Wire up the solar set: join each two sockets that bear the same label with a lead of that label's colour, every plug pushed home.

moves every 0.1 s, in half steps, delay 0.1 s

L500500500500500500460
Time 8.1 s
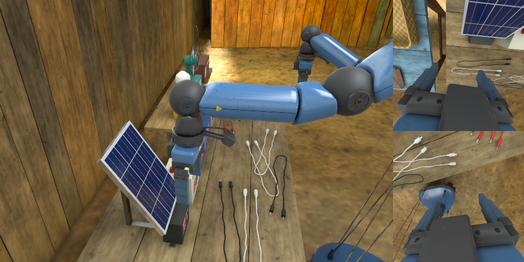C531 R611632562500600500527500596094e665598508 L493622392500600500527500596094e573560392

L511504504500508500460
L529512513501518503460
L547522522502530505500
L558528528504542508460
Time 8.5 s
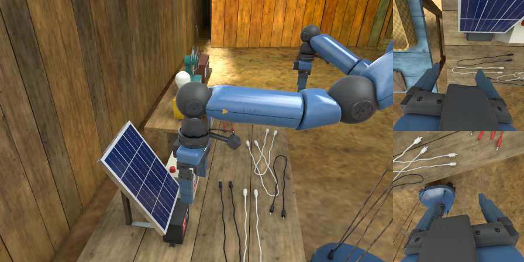C531 R611632562500600500527500596094e665598508 L497624394498600501536500593081e577565392

L562528529504550508460
L561526527504552506468
L554526526506552507500
L552526526509552505500
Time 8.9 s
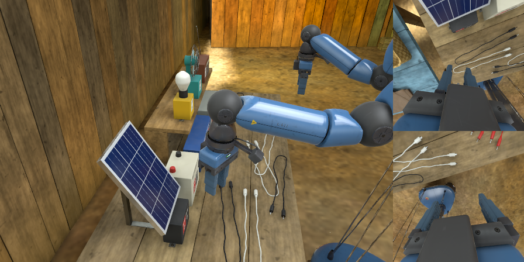C531 R611632562500600500527500596094e665598508 L510630400494600505568500573028e592580394

L552526526507552505500
L552524526507552505500
L554524526509552503500
L557526525510550502500
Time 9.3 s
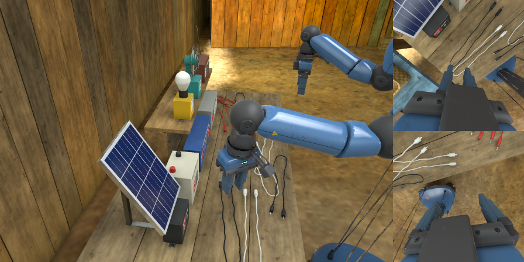C531 R611632562500600500527500596094e665598508 L522636406493599514592501540028e604588394

L561528527508550501500
L564528530508550501500
L560526529508544501500
L551522523506534500500
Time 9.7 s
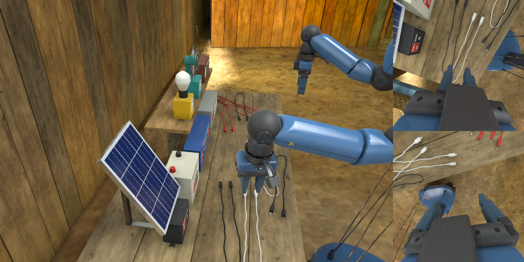C531 R611632562500600500527500596094e665598508 L536642413499598522600500502028e614593394

L535514515503520499500
L513506505
hold
hold
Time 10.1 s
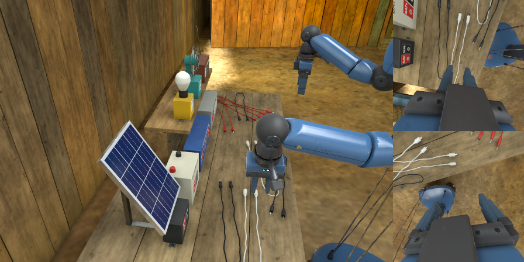C531 R611632562500600500527500596094e665598508 L542645415502597524599500490028e620595395

hold
hold
B500499500
B503493501
B508483504
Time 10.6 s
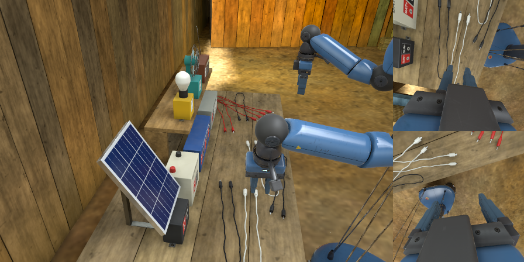C531 R611632562500600500527500596094e665598508 L542645415502597524599500490028e620595395

B514472507
L498500510 B518463508
B522455509
B525449511
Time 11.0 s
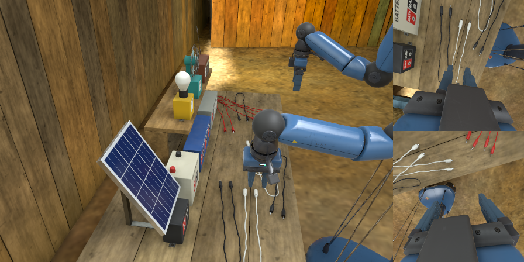C531 R607631572500600501525499597094e661598520 L540645424502597524600500492028e618595406

B527445513
B528444513
B527445512
B525449511
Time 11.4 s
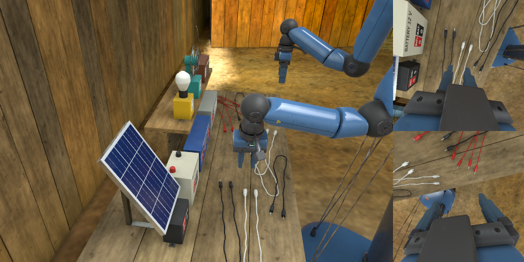C531 R596632597500600500521500598094e653598546 L535645446501597524600500496028e614595430

R501498498 B523454511
B520460509
B515469507
B510479505
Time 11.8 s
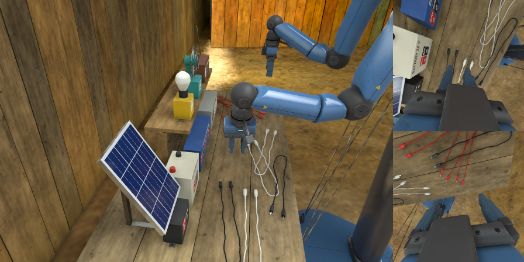C531 R586632618500600500518500598094e645598568 L530645465500597523600500499028e610595451

B505490503
hold
hold
hold
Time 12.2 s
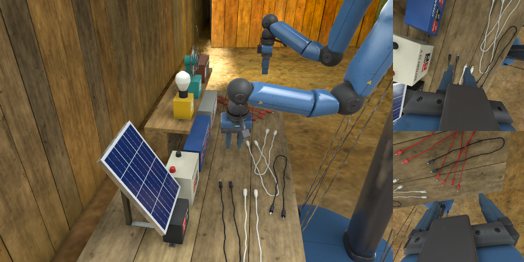C531 R583632623500600500517500599094e642598574 L529645470500597523600500500028e609595457

hold
hold
B500500500
R499506502 L499504502
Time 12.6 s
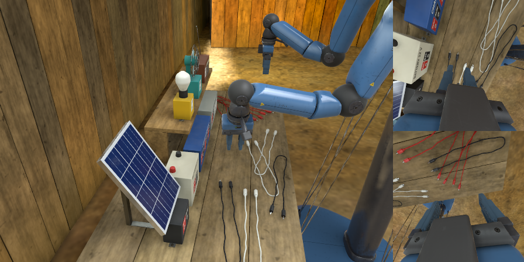C531 R584632622500600500517500599094e643598574 L529645469500597524600500500028e609595456

R501514496e500518500 L501516498e500518500
R502530494e500536500 L501532496e500536500
R501544498e500544500 L501544498e500544500
R499552502e503542499 L500552500e500542500
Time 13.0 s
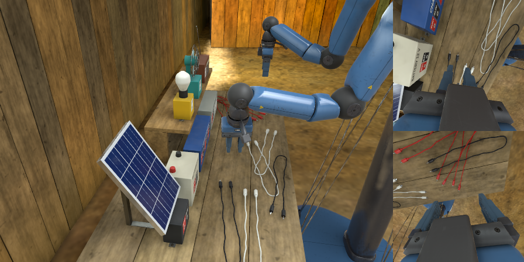C531 R584636622500600500517500599094e643602573 L529649469500597524600500500028e609599456

R499550504e503540499 L499550502e500540500
R499540502e500538500 L499540502e500540500
R500536500e500540500 L500534500e500540500
R501538498e500540500 L501538498e500540500
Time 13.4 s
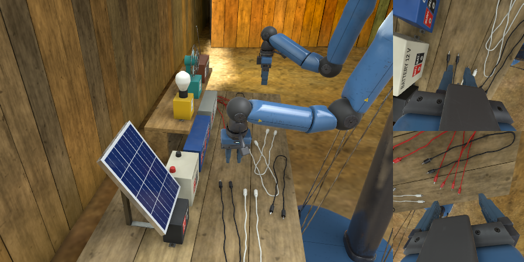C531 R584647622500600500517500599094e643611573 L529660469500597524600500500028e609608456

R501536498e500540500 L501538498e500540500
R500528500e497540501 L500528500e500540500
R499514502e497526503 L500514500e500528500
hold
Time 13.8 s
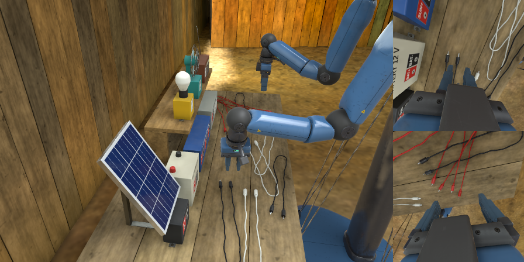C531 R584655622500600500517500599094e643620573 L529668469500597524600500500028e609617456

hold
R503500499
hold
hold
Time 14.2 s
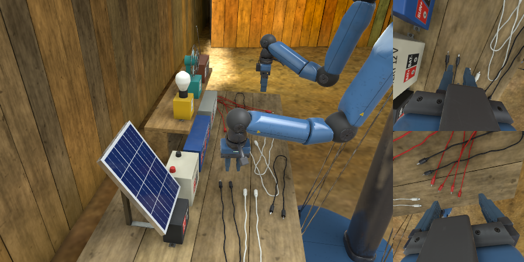C531 R584655622500600500517500599094e642621574 L529668469500597524600500500028e609618456

L499516502
L500536504
L500554504
L500564504
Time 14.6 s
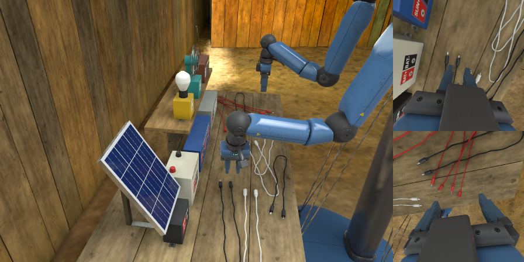C531 R584655622500600500517500599094e643621573 L529672469500597524600500500028e609618456

L499562504500502500500
L499556502
L500542500
L500528500
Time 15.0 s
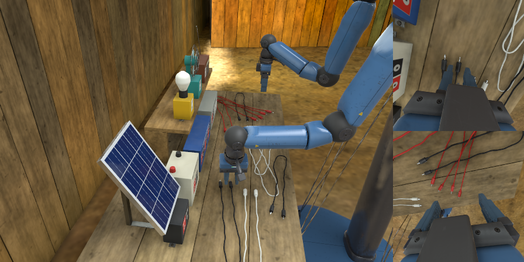C531 R584655622500600500517500599094e643621573 L529686470501597524600499499028e608618456

L500514500
hold
hold
L500500500500500500472
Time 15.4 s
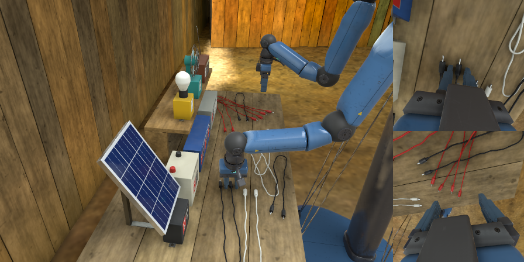C531 R584655622500600500517500599094e643621573 L529690470501597524600500499028e607618456

hold
hold
hold
hold
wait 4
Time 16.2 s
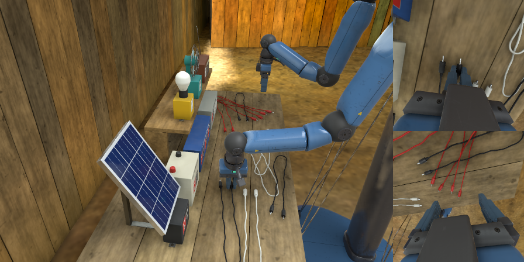C531 R584655622500600500517500599094e643621573 L529690470501597524600500499012e607618456

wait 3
L500476500502494501500
L498450499501486503500
L497438497500470500500
L496436492500454500500
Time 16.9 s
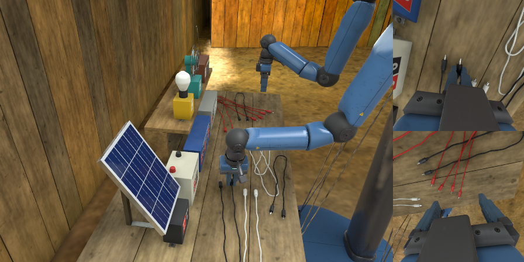C531 R584655622500600500517500599094e642621573 L529684470498597524600501504012e609618456

L489442483500448500500
L484454473501446498500
L479466465501446498500
L477478459500446500500
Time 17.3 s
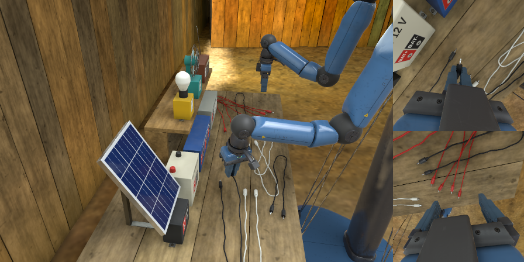C531 R584655622500600500517500599094e643621573 L527672466490597522591500541012e612619456

L476488455500444500500
L475496452500444500500
L476502450498446499500
L474508448498446499500
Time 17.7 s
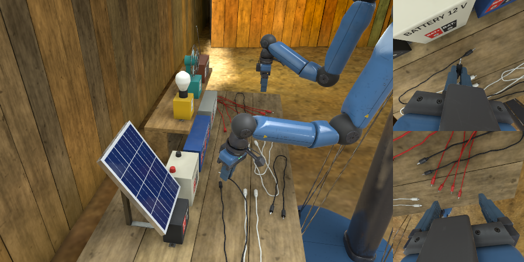C531 R584655622500600500517500599094e642621573 L521668456482597516565500576012e611619454

L471512447499446502500
L465514444499448502500
L459516451500458500500
L455520460500472500500
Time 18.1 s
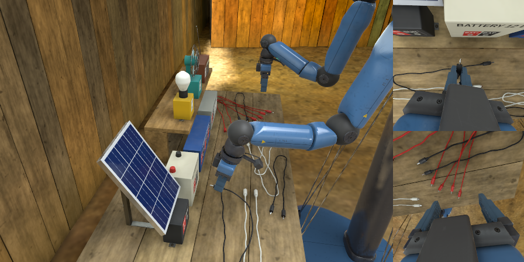C531 R584655622500600500517500599094e643621573 L514671444477597507529500596012e607618452

L465518479500486500500
L479510494
L491504501
hold
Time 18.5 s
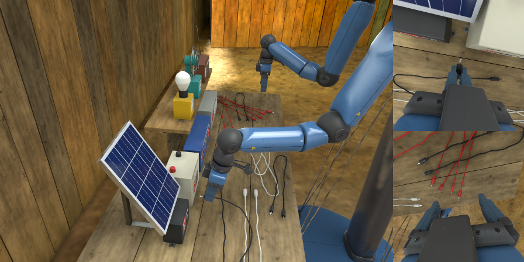C531 R584655622500600500517500599094e643621573 L507675439477597504516500599012e599614450

hold
L500498500
hold
hold
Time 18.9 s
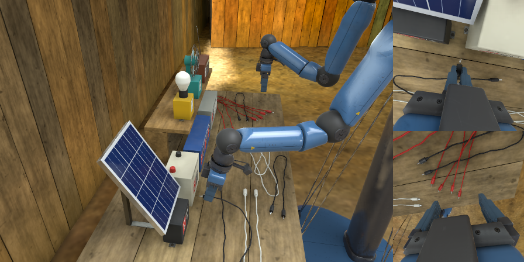C531 R584655622500600500517500599094e643621573 L506675439476597504516500599012e599614450

hold
L495506483
L490512464
L488516453498500499500
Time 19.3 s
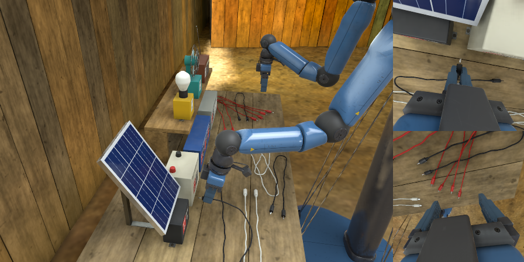C531 R584655622500600500517500599094e643621573 L506676437476597504516500599012e598614449

L485518448
L483520447
L481516453
L479510469
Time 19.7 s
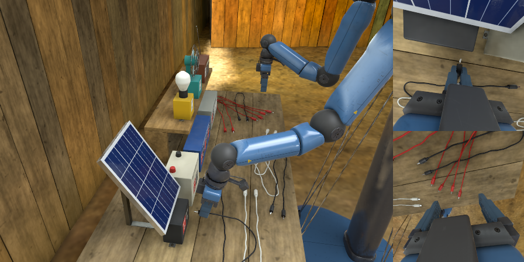C531 R584655622500600500517500599094e643621573 L502680425477597503516501599012e593610445

L479504488
L481500499
L482498502
L482498504
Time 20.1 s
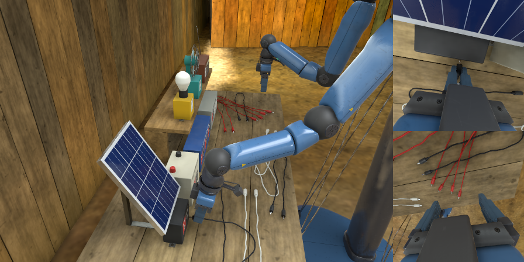C531 R584655622500600500517500599094e643621573 L498681422477597503516501599012e587606442

L479498505
hold
L493498502
hold
